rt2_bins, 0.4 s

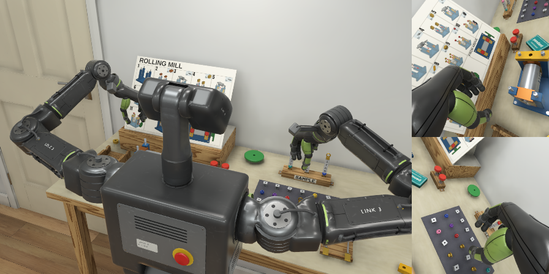R 419 -230 200, 1 1 -100, 84 54 1, 37, tips 15 21 125, 24 73 125, 6 73 125, -10 40 66, -22 39 59. L 453 363 210, 0 0 -100, -71 70 0, 36, tips 15 -21 124, 21 -72 125, 4 -73 125, -12 -73 122, -27 -75 109. Base. Camera -545 -265 821, 81 29 -51, 35 -94 2

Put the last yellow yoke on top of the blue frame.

0 112 51 128 128 127 85 156 128 128 128 128 128 128 128 128 128 128 128 128 128 128 128 128 128 128 128 128 128 158 128 128 128 128 128 128 128 128 128 128 128 128 128 128 128 128 128 128
